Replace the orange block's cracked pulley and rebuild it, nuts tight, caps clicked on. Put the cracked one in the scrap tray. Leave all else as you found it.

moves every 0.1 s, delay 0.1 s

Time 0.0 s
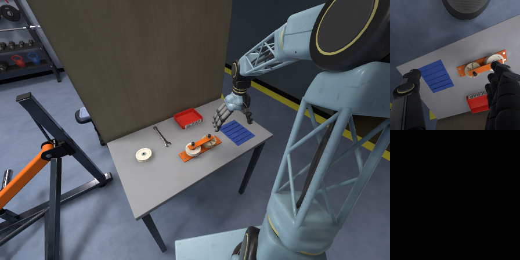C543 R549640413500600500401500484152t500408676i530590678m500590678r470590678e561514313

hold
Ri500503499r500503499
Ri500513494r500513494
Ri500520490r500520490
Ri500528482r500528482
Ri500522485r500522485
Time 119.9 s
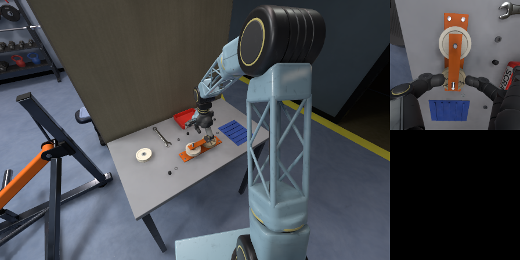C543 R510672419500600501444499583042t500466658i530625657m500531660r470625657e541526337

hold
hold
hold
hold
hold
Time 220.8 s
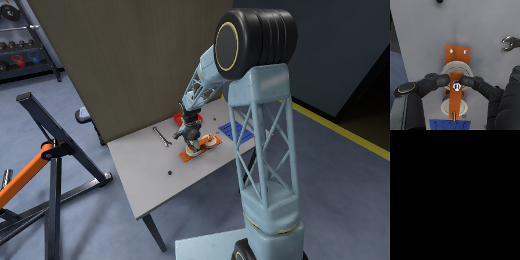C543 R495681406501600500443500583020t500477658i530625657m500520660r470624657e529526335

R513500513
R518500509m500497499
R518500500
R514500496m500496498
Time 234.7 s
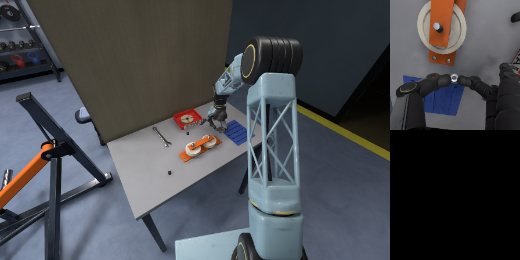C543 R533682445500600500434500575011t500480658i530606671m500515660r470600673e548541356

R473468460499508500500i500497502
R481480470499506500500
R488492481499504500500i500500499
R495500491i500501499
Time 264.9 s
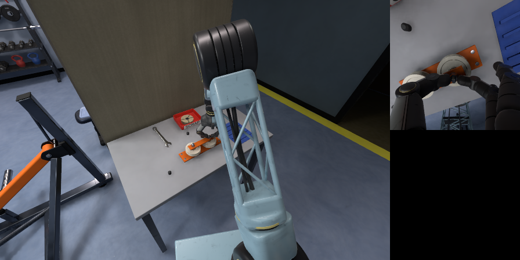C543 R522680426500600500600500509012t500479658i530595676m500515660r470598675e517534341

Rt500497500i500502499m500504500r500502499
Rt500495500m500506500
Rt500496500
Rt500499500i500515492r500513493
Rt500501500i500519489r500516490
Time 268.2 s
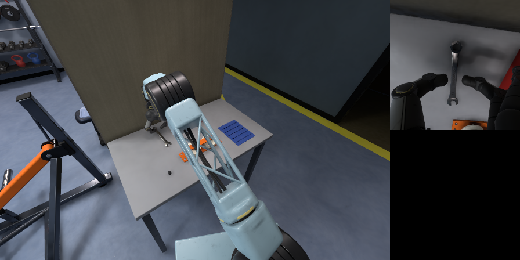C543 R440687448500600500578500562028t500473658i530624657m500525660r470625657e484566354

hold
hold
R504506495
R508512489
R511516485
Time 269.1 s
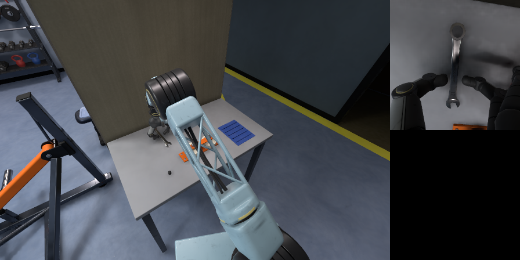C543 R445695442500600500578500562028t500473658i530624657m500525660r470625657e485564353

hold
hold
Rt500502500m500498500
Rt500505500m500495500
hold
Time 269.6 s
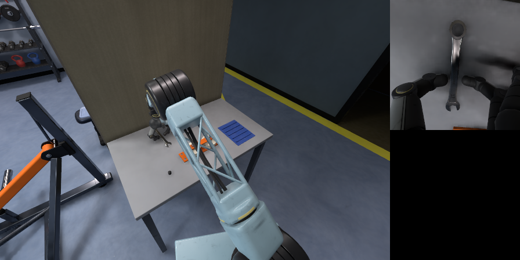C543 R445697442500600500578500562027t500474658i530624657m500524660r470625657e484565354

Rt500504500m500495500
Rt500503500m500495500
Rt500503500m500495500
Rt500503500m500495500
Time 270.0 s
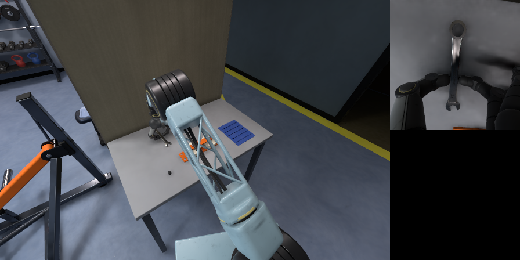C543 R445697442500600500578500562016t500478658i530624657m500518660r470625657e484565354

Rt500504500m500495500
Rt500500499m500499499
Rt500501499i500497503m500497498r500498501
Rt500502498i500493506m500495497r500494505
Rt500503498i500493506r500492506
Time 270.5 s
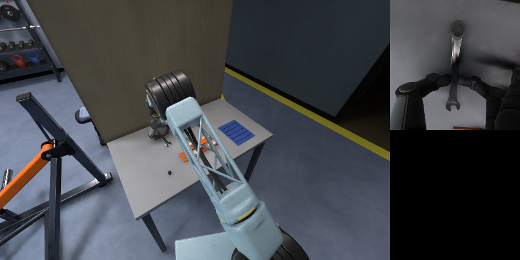C543 R445697442500600500578500562012t500479658i530623658m500515660r470623659e484565353

Ri500492506r500492506
Ri500492506r500492506
Ri500492506r500492506
Rt500503499i500492506r500492505
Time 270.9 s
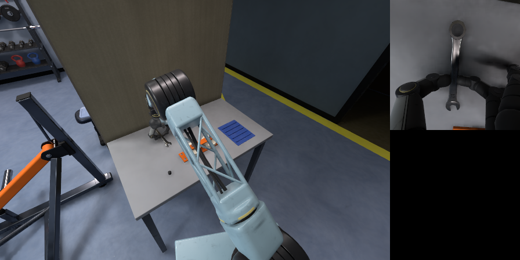C543 R445696442500600500578499562010t500480657i530616664m500514659r470616664e484565353

R500497499i500492505m500496498r500492505
R500493499i500492505r500492505
R500490500i500492505m500495498r500492505
R501486501i500492505r500493504
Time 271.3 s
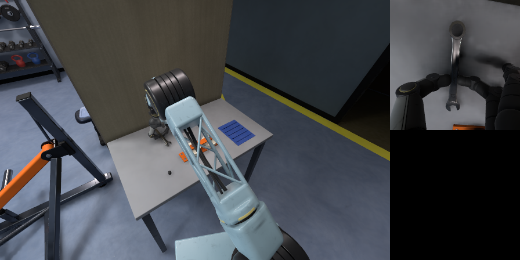C543 R445695442501600501578499562010t500480658i530609669m500514660r470608669e484564353

R502476503499502501500i500492504r500493504
R506466506500506501500
R517465515500517500500
R528473524500528500500
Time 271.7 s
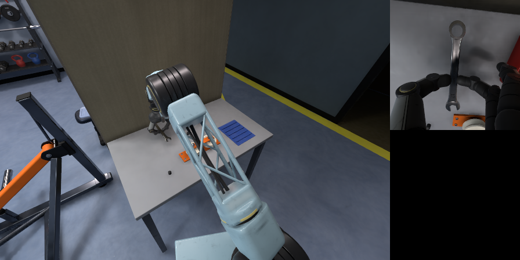C543 R446686443500600500580500559010t500480658i530601673m500514660r470602673e487560351

R535485530499535500500
R537493532499537500500
R537498532500538500500
R536500532500538499500
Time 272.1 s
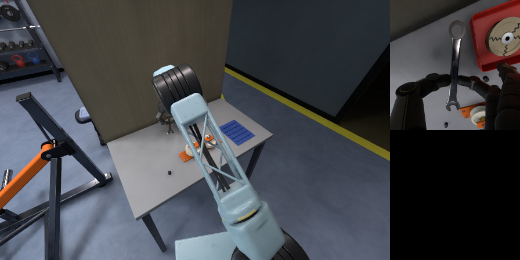C543 R459678454500600499598500518010t500480658i530600673m500514660r470601673e489561354

R536499531500537499500
R537500532501537500500
R537500532501537500500
R536499531501537500500
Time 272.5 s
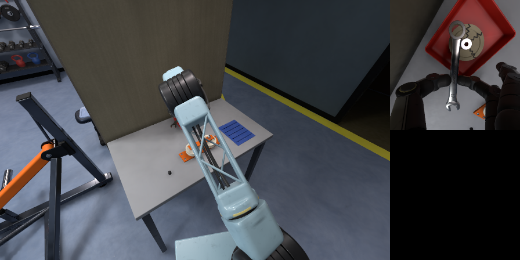C543 R475679469500600500591500458010t500480658i530600673m500514660r470601673e492569361

R532499528500533500500
R526499523500526500500
R516499513500515500500
hold
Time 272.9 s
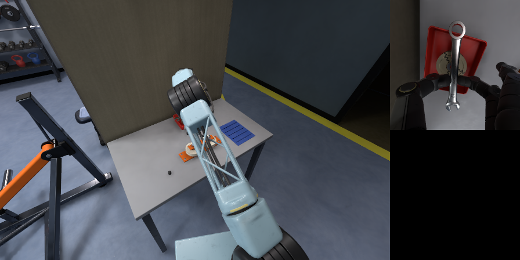C543 R487678480500600499565500424010t500480658i530600673m500514660r470601673e497577369

R500499500
R499499500501500499500
R500500500
hold
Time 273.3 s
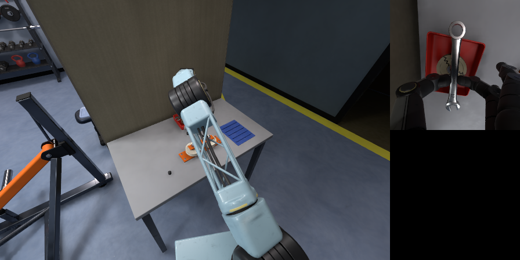C543 R488678480500600500563500423010t500480658i530600673m500514660r470601673e497578370

hold
hold
R499506499
R498512499
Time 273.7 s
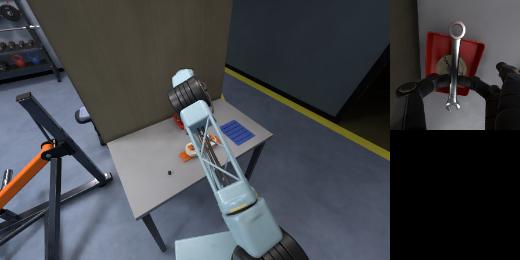C543 R488678480500600500563500423010t500480658i530600673m500514660r470601673e497578370

R498515499
R499512500
R501510499
R501508500
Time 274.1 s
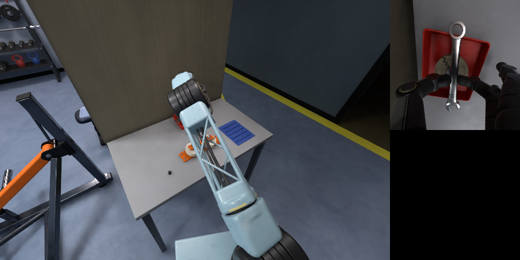C543 R487684480500600500564500423010t500480658i530600673m500514660r470601673e496580370

R500505500
R500501500
hold
hold
hold
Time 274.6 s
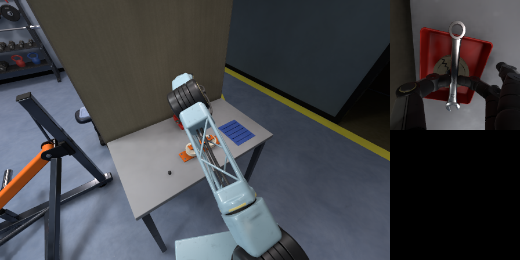C543 R487686480500600500564500423010t500480658i530600673m500514660r470601673e496581371

Rt500502499m500496498
Rt500501500m500499500
Rt500499500m500501500
hold
Rt500498500m500502500
Rt500497500i500509495m500505500r500509495
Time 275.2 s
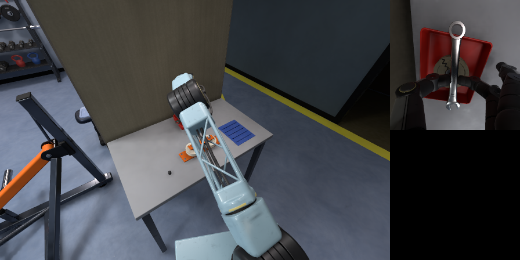C543 R487686480500600500564500423011t500480658i530600673m500514660r470601673e496581371

Rt500494500i500517490m500508500r500515491
Rt500494500i500519488m500509500r500518488
Rt500496500i500515489r500514490
Ri500509493r500510492
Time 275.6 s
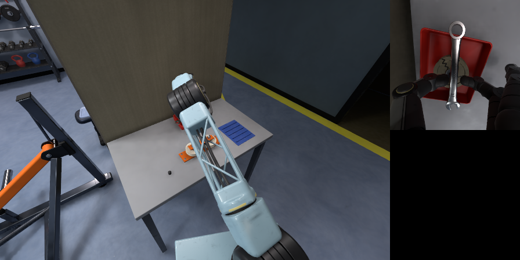C543 R487686480500600500564500423025t500474658i530617664m500522660r470616664e496581371

Ri500506495r500506495
hold
Rr500502498
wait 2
R500494500
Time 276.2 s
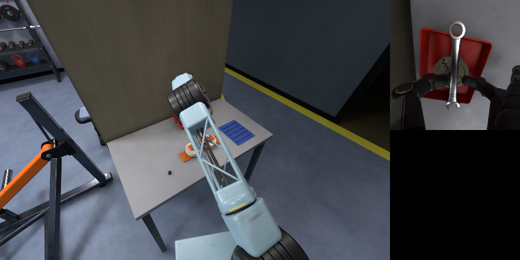C543 R487686480500600500564500423028t500473658i530624657m500524660r470624657e496581371

R500487500
R500483500
R500486500
R500492500
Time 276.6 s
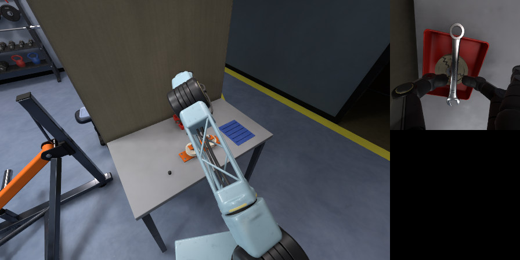C543 R487682480500600500564500423028t500473658i530624657m500524660r470624657e496579370

hold
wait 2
Rt500498503i500499501m500503503r500499502
Rt500484514i500491507m500516513r500491508
Rt500463521i500479515m500540520r500479515
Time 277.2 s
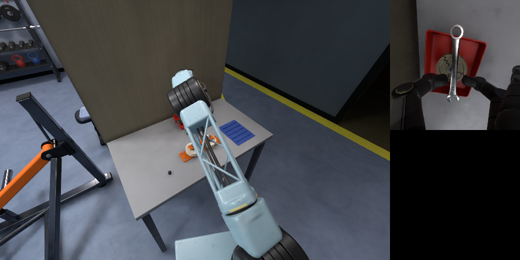C543 R487680480500600500564500423029t500473658i530624657m500525661r470624657e497578370

Rt500447516i500471518m500551515r500471518
Rt500449506i500475514m500545506r500474514
Ri500484508
Rt500482496m500516497
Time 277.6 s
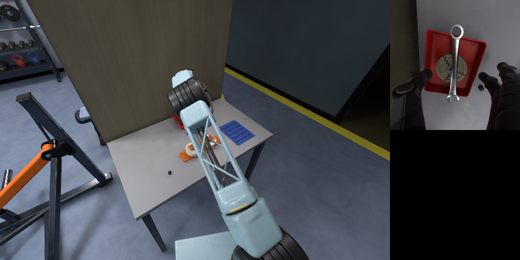C543 R487680480500600500564500423126t500425679i530598675m500575680r470598675e497578370

Rm500508498
Rt500497499
R506497505t500501500i500496500m500496500r500495501
R515492513t500506500i500493500m500492500r500492501
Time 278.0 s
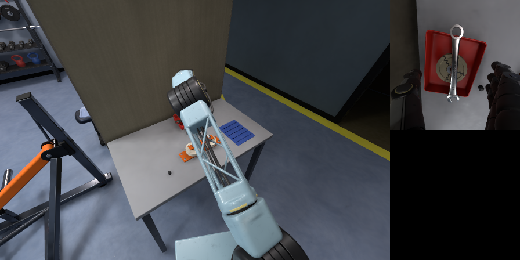C543 R487680480500600500564500423152t500408676i530591678m500590678r470591678e497578370

R523490520t500510500i500490500m500489500r500489500
R524490521t500511500i500490500m500489500r500489500
R518493516t500509499i500489499m500489499r500490499
R509495508t500508500i500489500m500489500r500490500
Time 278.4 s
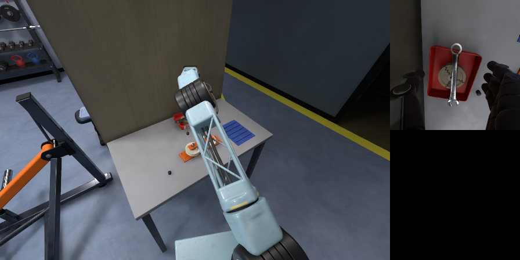C543 R495676487500600500564500423138t500417677i530580678m500578678r470579678e503582374

Rt500507500i500489500m500489500r500490500
Rt500506500i500490500m500489500r500489500
Rt500507499i500489500m500489500r500489500
Rt500508499i500489500m500489500r500489500
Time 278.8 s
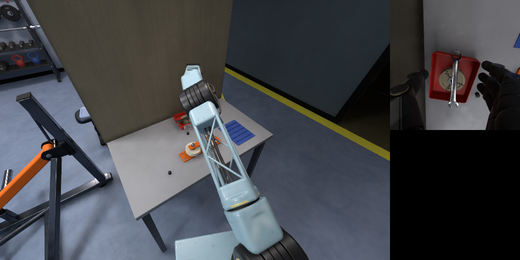C543 R497675489500600500564500423116t500426677i530567678m500565678r470567678e505584376

Rt500509499i500488500m500489500r500489500
Rt500509500i500488500m500488500r500488500
Rt500510500i500488500m500488500r500488500
Rt500510500i500488500m500488500r500488500
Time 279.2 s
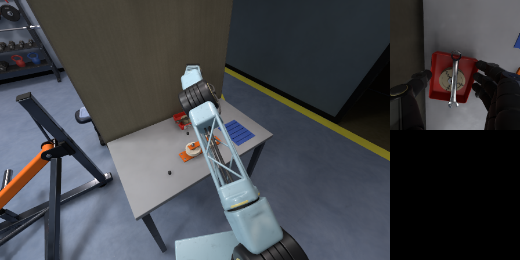C543 R497675489500600500564500423093t500435676i530553678m500552678r470553678e505584376

Rt500511500i500488500m500488500r500488500
Rt500510500i500488500m500488500r500488500
Rt500510500i500488500m500488500r500488500
Rt500511500i500488500m500494500r500488500
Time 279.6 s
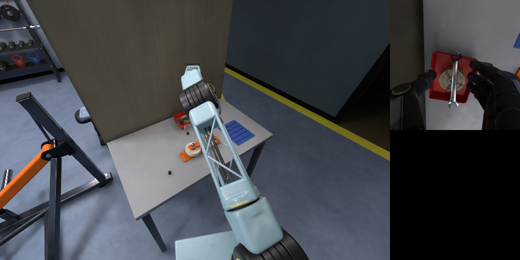C543 R497675489500600500564500423068t500446676i530539678m500538678r470539678e505584376

Rt500512500i500495500m500495500r500495500
Rt500512500i500495500m500496500r500495500
Rt500512500
Rt500512500
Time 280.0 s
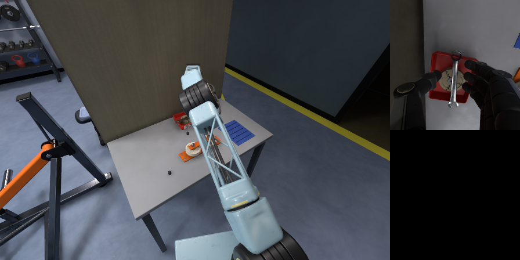C543 R497675489500600500564500423048t500458676i530530678m500530678r470530678e505584376

Rt500502499i500498499m500498499r500498499
Rt500503499i500497499m500497499r500497499
R500500499t500502500i500499500m500500501r500501500
R496504496t500501500m500501500r500501500
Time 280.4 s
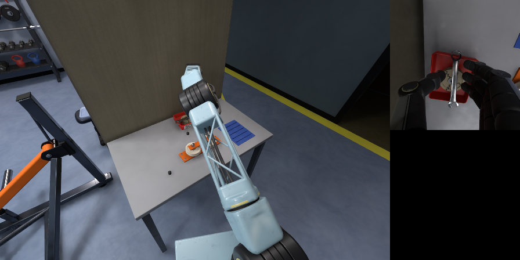C543 R497675489500600500564500423038t500466676i530527678m500527677r470527678e505584376

R491509492500499500500t500504499i500499500m500499500r500499500
R490513491t500505499
R493514493
R497514496t500499501i500502501m500501501r500501501
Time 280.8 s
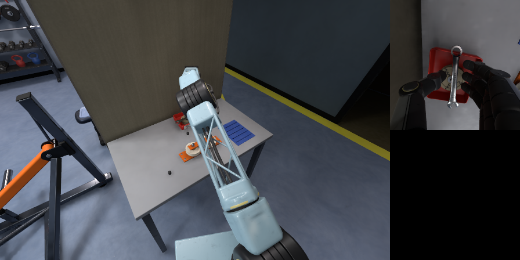C543 R494678486500600500564500423034t500469675i530526678m500526678r470526678e502583374

R499513499t500500501i500502500m500502500
R500509500r500502500
Ri500501500m500501500
hold
